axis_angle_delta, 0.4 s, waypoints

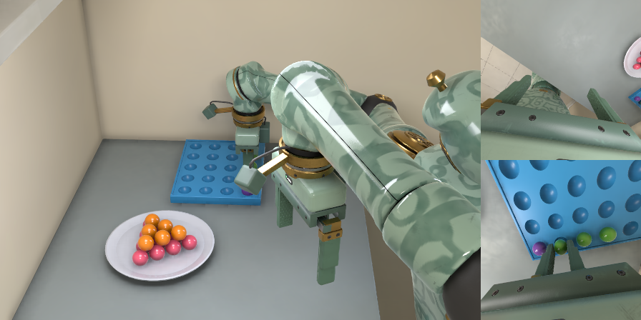R 276 -595 45, 0 -1 -100, -42 -91 1, 24. L 407 -66 282, 0 0 -100, 0 -100 0, 110. Base. Camera 704 502 813, -30 -79 -53, -93 36 -1

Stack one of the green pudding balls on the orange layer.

right position: 5.5 3.2 5.0; rotation: -0.18 -0.09 -0.98 0.7; gripper: 2.3
left position: 0.0 0.0 0.0
base: 0.0 0.0 0.0
